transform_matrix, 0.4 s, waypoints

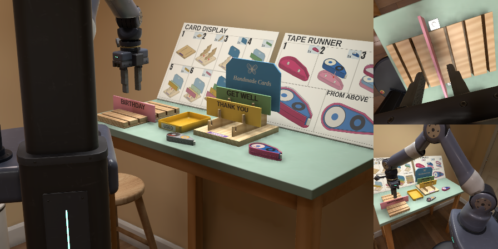R 556 -205 100, 0 0 -100, 57 -82 0, 41. Base. Camera -1267 -36 514, 94 -18 -28, -19 -98 -1
matrix: 0.819 0.574 -0.003 0.556 0.574 -0.819 -0.004 -0.205 -0.005 0.002 -1.000 0.100; gripper: 0.041
base: 0.000 0.000 0.000

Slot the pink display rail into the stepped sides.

matrix: 0.819 0.574 -0.003 0.550 0.574 -0.819 -0.004 -0.208 -0.005 0.001 -1.000 0.046; gripper: 0.023
